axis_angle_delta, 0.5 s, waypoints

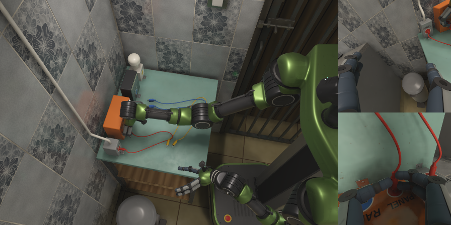R 730 -229 819, 19 35 -92, 16 91 38, 5, tips 0 -12 127, 12 9 130, -12 11 130. L 466 54 951, 97 7 -25, -8 -83 -55, 126, tips 0 75 145, 12 -74 147, -12 -74 147. Base. Camera 487 353 2156, 2 -46 -89, -100 0 -2

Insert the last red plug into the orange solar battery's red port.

right position: 1.2 -0.2 0.0; rotation: -0.06 -0.51 0.86 0.6; gripper: 0.0; thumb: 0.0 0.6 -0.4; index: 0.0 -0.6 -0.4; middle: 0.0 -0.7 -0.3
left position: 0.1 0.0 0.0; rotation: 0.50 0.86 0.08 0.1
base: 0.0 0.0 0.0
